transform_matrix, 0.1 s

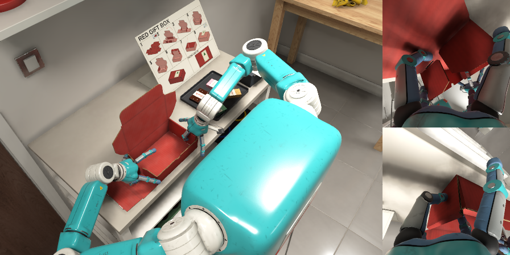R 373 -130 917, 32 12 -94, 25 94 21, 9, tips 0 -4 119, 87 0 115, 0 18 121, -84 0 118. L 404 98 921, -5 -72 -69, 100 -7 0, 126, tips 0 93 110, 41 0 122, 0 -76 123, -84 0 117. Base. Camera -148 447 1901, 43 -48 -76, -76 -65 -2
right matrix: -0.913 0.253 0.320 0.373 0.305 0.944 0.123 -0.130 -0.271 0.210 -0.940 0.917; gripper: 0.009; thumb: 0.000 -0.004 0.119; index: 0.087 0.000 0.115; middle: 0.000 0.018 0.121; ring: -0.084 0.000 0.118
left matrix: 0.051 0.998 -0.046 0.404 0.693 -0.069 -0.718 0.098 -0.719 0.005 -0.695 0.921; gripper: 0.126; thumb: 0.000 0.093 0.110; index: 0.041 0.000 0.122; middle: 0.000 -0.076 0.123; ring: -0.084 0.000 0.117
base: 0.000 0.000 0.000

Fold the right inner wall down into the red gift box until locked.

right matrix: -0.866 0.319 0.384 0.372 0.401 0.903 0.154 -0.128 -0.298 0.287 -0.910 0.912; gripper: 0.000; thumb: 0.000 -0.001 0.117; index: 0.081 0.000 0.119; middle: 0.000 0.017 0.121; ring: -0.082 0.000 0.120
left matrix: 0.043 0.998 -0.046 0.405 0.686 -0.063 -0.725 0.095 -0.727 0.000 -0.687 0.917; thumb: 0.000 0.091 0.111; index: 0.052 0.000 0.123; middle: -0.001 -0.071 0.126
